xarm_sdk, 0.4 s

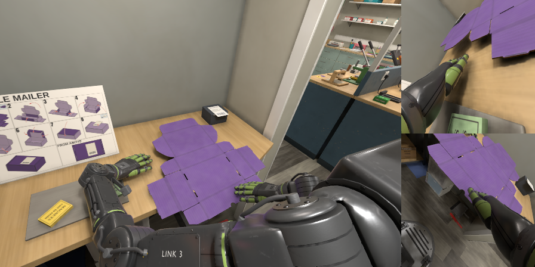R 273 -9 842, -3 -1 -100, 90 43 -3, 29, tips 56 104 74, 27 141 100, 5 154 102, -17 145 98, -40 123 85. L 572 393 830, 24 -13 -96, -60 76 -25, 28, tips 56 -104 75, 27 -141 100, 5 -153 102, -18 -145 97, -40 -120 89. Base. Camera 8 404 1454, 73 -37 -58, -39 -91 10
right.set_servo_cartesian([272.9, -8.9, 842.3, -178.3, 0.0, 115.3])
right.set_gripper_position(254)
right.move_thumb(55.5, 103.8, 74.1)
right.move_index(26.8, 141.3, 99.8)
right.move_middle(4.6, 153.7, 101.8)
right.move_ring(-17.5, 144.8, 97.9)
right.move_little(-39.8, 123.2, 84.9)
left.set_servo_cartesian([572.1, 393.1, 830.3, -165.2, 6.2, -140.2])
left.set_gripper_position(249)
left.move_thumb(55.6, -103.7, 74.8)
left.move_index(26.7, -140.7, 100.5)
left.move_middle(4.8, -153.0, 102.2)
left.move_ring(-17.5, -144.8, 96.9)
left.move_little(-39.7, -120.2, 88.6)
base.move(0.0, 0.0, 0.0)

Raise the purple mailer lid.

right.set_servo_cartesian([273.0, -9.2, 841.8, -178.0, 0.0, 115.3])
right.set_gripper_position(251)
right.move_thumb(55.9, 103.7, 74.1)
right.move_index(26.8, 143.5, 96.8)
right.move_middle(4.6, 151.8, 103.5)
right.move_little(-40.0, 123.4, 84.7)
left.set_servo_cartesian([598.6, 334.9, 823.2, -163.6, 7.7, -141.6])
left.set_gripper_position(250)
left.move_thumb(55.6, -103.8, 74.7)
left.move_index(26.3, -142.9, 97.4)
left.move_middle(4.8, -153.1, 102.0)
left.move_ring(-17.5, -145.5, 96.8)
left.move_little(-40.2, -122.2, 85.5)
base.move(-0.1, -0.1, 0.0)
